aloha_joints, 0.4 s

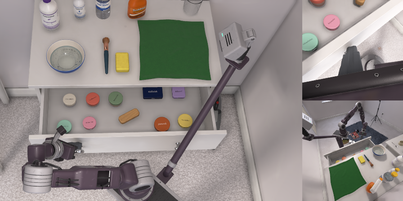R joints -56 55 -29 122 -6 32 108, 392 13 887, -8 -58 -81, -92 -26 28, 0. Camera -34 312 2328, 22 -40 -89, -75 -65 11
[-0.980, 0.960, -0.506, 2.136, -0.102, 0.553, 1.888, 0.00]

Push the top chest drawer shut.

[-0.948, 1.129, -0.669, 2.070, -0.173, 0.443, 1.931, 0.00]
